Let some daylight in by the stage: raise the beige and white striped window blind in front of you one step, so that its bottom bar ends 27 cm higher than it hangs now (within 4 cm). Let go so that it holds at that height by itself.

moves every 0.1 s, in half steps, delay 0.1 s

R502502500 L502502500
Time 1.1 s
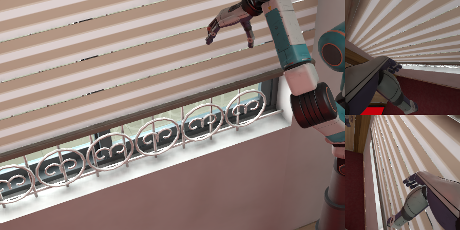C542 R583730659500600500407500538093t515490622i521603619m504605623r487605619l472601598e648734700 L533738591500600500593500462093t515510622i521397619m504395623r487394619l472399598e580745525

L497514497503502503500
L492530494508504508500
L487552487513506513500
L481574482519508518500
L479586482523510521500
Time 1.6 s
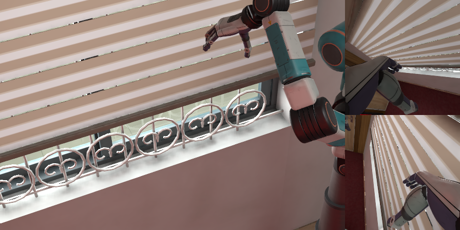C542 R583730659500600500407500538093t515490622i521603619m504605623r487605619l472601598e648734700 L529749589490599510590513459093t515510622i521397619m504395623r487394619l472398598e579756513

L480588484524512523500
L479590489524512523500
L480590492524512523500
L482590494524512523500
L483590496524512523500
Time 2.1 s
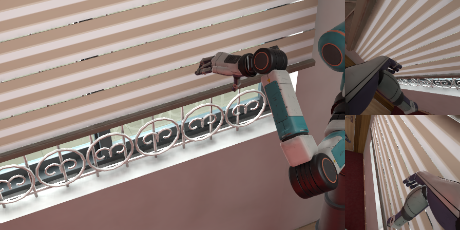C542 R583730659500600500407500538093t515490622i521603619m504605623r487605619l472601598e648734700 L523773587471589534579543455093t515510622i521397619m504395623r487394619l472398598e580787494

L482588500523512521500
L482586504523512521500
L483584506521512522500
L485578508521512520500e538576485
L486572511521510518500
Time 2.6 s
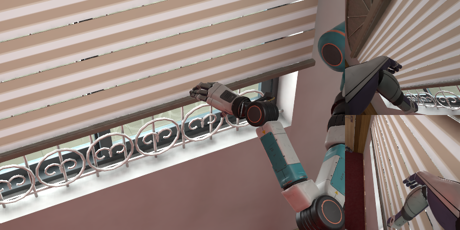C542 R583730659500600500407500538093t515490622i521603619m504605623r487605619l472601598e648734700 L518795589459572556562567459093t515510622i521397619m504395623r487394619l472398598e588815488

L487568513519510518500
L489562515519510518500
L487560515518508516500
L488558517516508515500t500498500r500503500l500502501
L490556519516508515500t500490502i500505502m500503501r500505500l500504502
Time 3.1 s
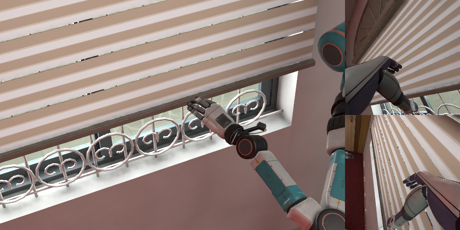C542 R583730659500600500407500538093t515490622i521603619m504605623r487605619l472601598e648734699 L514812594454554571547582467093t515509622i521397619m504395623r487395619l472399599e593827488

L489554523516508515500t500499500i500501501m500502500r500501500l500501500
L488556527516508515500t500497500i500504501m500505500r500503500l500501501
L487560532518508514500t500499499i500504501r500505500
L486566538520508516500m500504499r500505500l500501501
L484568545521510520500t500497500i500505502m500504500r500504500l500503502
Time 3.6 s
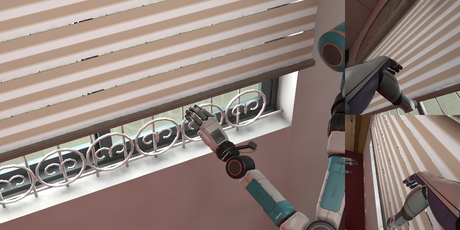C542 R583730659500600500407500538093t515490622i521603619m504605623r487605619l472601598e648734699 L510827602453534582531593480087t515504622i521402621m504400623r488402620l472401600e591852498

L482570554523510521500t500496500i500506502m500505500r500504500
L482570562523508521500t500493500i500507502m500506501r500504500l500505502
L481568570523508521500t500496500i500503501m500505500r500504500
L481562578523508521500t500494500i500504501m500505500r500504500l501506502
L482558582521508522500t500497500i500505501m500504500r500504500l501505502
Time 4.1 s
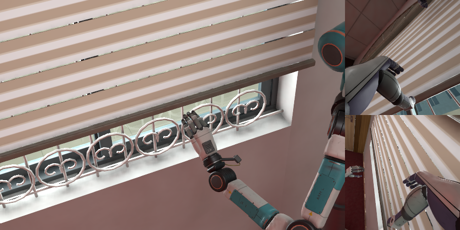C542 R583730659500600500407500538093t515490622i521603619m504605623r487605619l472601598e648734699 L505844621457504590509600500074t515498622i521409623m504408623r488407620l472407603e584873523

L482550580519506520500t500497500m500505500r500504500
L482540574516504517500t500497500m500505500r500504500l500504502
L487530560513502513500r500504500l499500500
L492522545511502510500t500497500l500501501
L496514528i500499500l500501500
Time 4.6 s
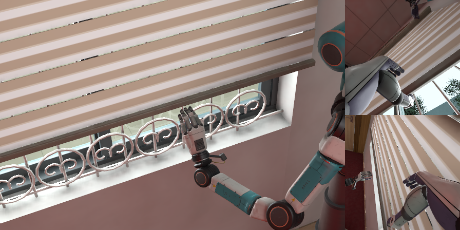C542 R583730659500600500407500538093t515490622i521603619m504605623r487605619l472601598e648734699 L501853640461483591494599516064t515493622i521414623m504414623r488413620l472412604e576880548

L498506511500500502500t500490499i500504500m500504499
L500502500t500500499i500499500m500501500
Lt500497500i500499500m500501500
Lt500503500i500498499m500498500l501502501
hold
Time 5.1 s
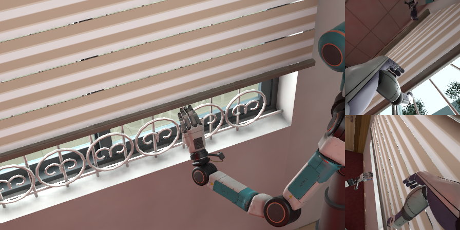C542 R583730659500600500407500538093t515490622i521603619m504605623r487605619l472601598e648734699 L501853641462483591493598516059t515489622i521414623m504415623r488414620l472413605e575880550

Li500501500l500501500
L500504498l500499500
hold
hold
L499502502502500500500t500501500i500499500
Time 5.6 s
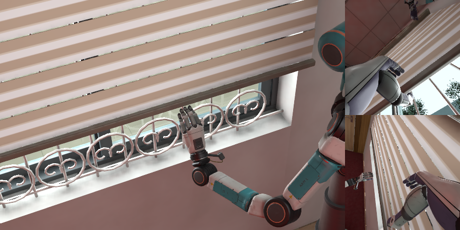C542 R583730659500600500407500538093t515490622i521603619m504605623r487605619l472601598e648734699 L501854641462483591493599516061t515490622i521415623m504414623r488414620l473414605e575880550

R501502496 L494496512507500503500t500498500i500503500m500503500r500503500l500502501
R504502493 L492488520512500506500t500493500m500502500r500506500l500504501
R506502488 L488486529514500505500t500499500i500499500m500501500r500501500l500501500
R509502484 L485486534514500505500t500498500i500501500m500503500r500502500l500503501
R510502479 L486488536514498507500t500499500i500503500m500505500r500504500
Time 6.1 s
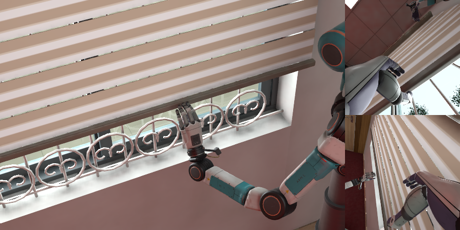C542 R584730657500600500407500538093t515490622i521603619m504605623r487605619l472601598e648733698 L498850647463472588489596526057t515487622i521415623m504416623r488417620l473416606e572879561

R510502479 L487492532514498505500t500496500i500506500m500506500r500507500l500503501
R510502481 L489496525509500504500t500493500i500508500m500508500r500509500l500505501
R509502484 L492498520t500491500i500509500r500505500l500505501
R507502486 L495498514t500492500i500508500m500507500r500506500l500508501
R506502488 L497500505502500500500t500494500i500508500m500508500r500508500l500509501
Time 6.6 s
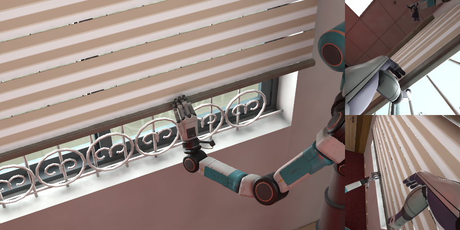C542 R586730652500600500407500538093t515490622i521603619m504605623r487605619l472601598e649732696 L495848654463465586486594532037t515479622i521427623m504426623r488426620l472423607e568877571

Lt500507500i500508500m500510500r500506500l500511500
R501502498 L500500502500500500500i500508500m500505500r500506500l500506500
L500500502m500505500r500505500l500503500
Lt500489498i500506499m500500499r500507500l500504500
Lt502474494i499512497m500503498r500505500
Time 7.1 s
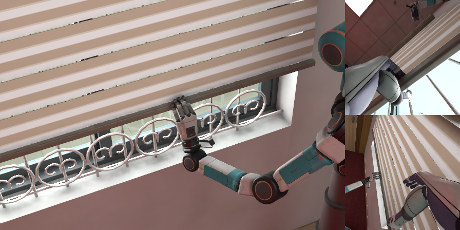C542 R587730651500600500407500538093t515490622i521603619m504605623r487605619l472601598e649732696 L495848654463464586486593533033t515483622i521435623m504435623r488436620l472433608e568877572

Lt503462487i499519494m500506497
R500504502 Lt504461484i499522493m500508497r500508497l501502500
Li499523492m500509497r501510497l501503500
Lt504462483i499523492
Ll501505499
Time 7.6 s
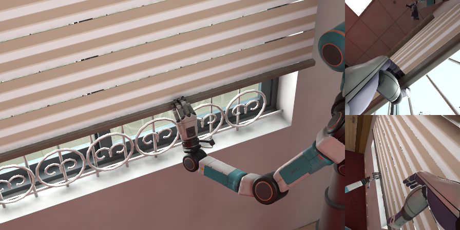C542 R587730651500600500407500538093t515490622i521603619m504605623r487605619l472601598e649732696 L495848654463465586486594532025t515477622i518437622m504437621r487437620l472435608e568877572

R500504500 Lt505462483l501506499
Lt505463484l501505499
L498494500t505464485i503522493l501502500
L498478500t504465486i503521494m501507498l501501500
L498452500t504466486i502519494m501506498r500508497
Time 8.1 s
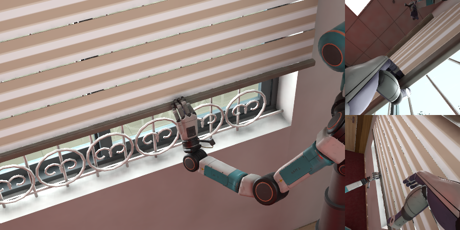C542 R587730651500600500407500538093t515490622i521603619m504605623r487605619l472601598e649732696 L495848654463466586486594531025t515479622i520439622m504438621r488438620l472437608e568877571

L500424502t503465487i499515496m500503499r500506498l499501500
L500408502t502467488i499512496m500501499r500504499
L500398502t502469490i499510497m499500500
L500390502t502471491i500509497
L500388502t502472492i500509498
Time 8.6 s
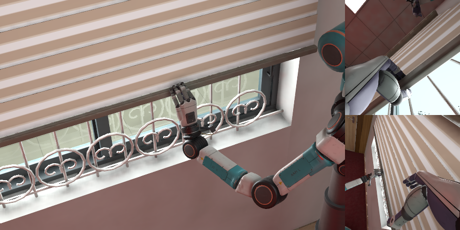C542 R586730651500600500407500538093t515490622i521603619m504605623r487605619l472601598e649732696 L495825653463467587487594531026t515481622i521440622m504439621r488440620l472438608e566875566

R502502501 L500390502
L500390502t502467489i499511497m501502499r500505498
L500390502t502465488i499513496l500501500
L500390502t502466488i499512496
L500394502t502467489
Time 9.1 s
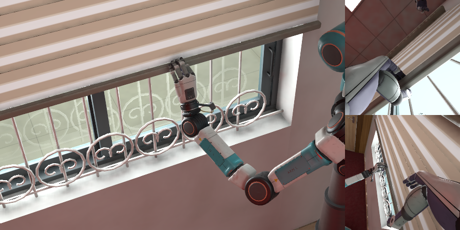C542 R587730651500600500407500538093t515490622i521603619m504605623r487605619l472601598e649732696 L495798653463466587487594531026t515481622i521440622m505439621r487440620l472438608e559869567

L500402502t502466488
L500418502t504459483i500515495m500503499r501505498l500502500
L500436502t504457482i500516495m500504499r501506498
L500456502l501503500
L500476502t504459482m500504498
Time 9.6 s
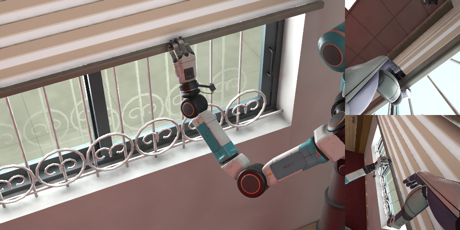C542 R586730651500600500407500538093t515490622i521603619m504605623r487605619l472601598e649732696 L495780653463466586487594531025t516480622i522440622m505440621r488440620l472438608e553862569

Lt503461484i498516495l500502500
Lt502465487i498513496m500502499r500505498l500501500
Lt501469490i498511497m499500500
L500500502t500484497i499505499m499500500r500502499l499500500
L500512502t500499500i501500500m500501500r501500500l501500500
L500518500t501500500i501500500m501500500r501500500l501500500
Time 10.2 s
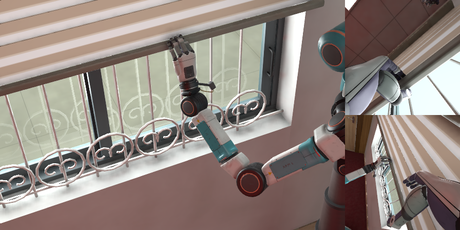C542 R587730651500600500407500538093t515490622i521603619m504605623r487605619l472601598e649732696 L495780653463465586486594532027t515480622i521438623m504438622r487438620l472437608e553862569

L500516500t501501500i501501500r501500500l501499500
L501510498t500501499i500501500m500500499l500498500
L503508495i500501500m500499499r500499500l500499500
L507508486t500504499i500497500m500495499r499495499l500495500
L512512473t500504500i500486500m500489500r499488499l501495500
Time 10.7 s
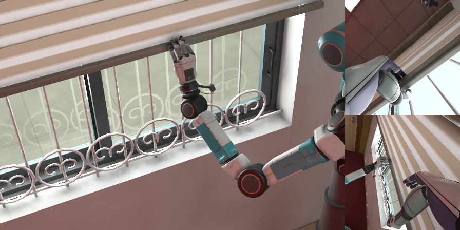C542 R587730652500600500407500538093t515490622i521603619m504605623r487605619l472601598e649732696 L496782652463464586486593533032t516483621i522436623m504436621r488436620l473435608e555864568

L517514459t500505501i500480500m500484501r500482499l500485499
L521514448t499506501i499482498m500484501r500484499l500488499
L526516443t499508501i499489499m500488501r500488500l500487498
L529518438t499509500i499493499m500490500r500491500l499488497
L527518438t500510500i499492500m500490501r500490500l499487496
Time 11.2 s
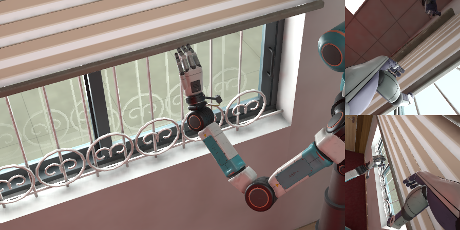C542 R586730651500600500407500538093t515490622i521603619m504605623r487605619l472601598e649732696 L502786638463465586486594533063t515493622i521414623m504416623r487415619l473417606e561869555

L523518441t500511500i500491499m500489501r500490500
L520516452t500511500i500490498m500489500r500489500l500492497
L517510465t500511500i500490498m500489500l500492496
L510506481i500491498m500489500r500492501l500492496
L504504493i500494498l499493496
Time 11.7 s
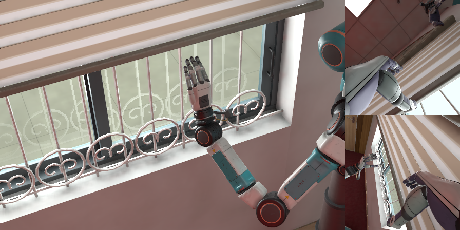C542 R587730651500600500407500538093t515490622i521603619m504605623r487605619l472601598e649732696 L507789626463464586486593533091t515507622i521401621m504401623r487401619l472404601e567872545

hold
Lt500501500r500497499
hold
hold
hold
hold
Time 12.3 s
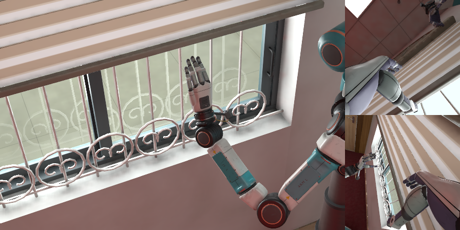C542 R586730651500600500407500538093t515490622i521603619m504605623r487605619l472601598e649732696 L507790626463464586486593533093t515510622i521397619m504395623r487395619l472398598e567872544

hold
hold
hold
hold
hold
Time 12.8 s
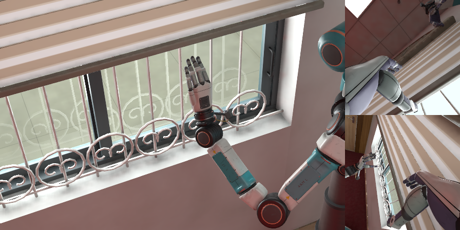C542 R586730651500600500407500538093t515490622i521603619m504605623r487605619l472601598e649732696 L507790626463464586486593533093t515510622i521397619m504395623r487395619l472398598e567872544

done
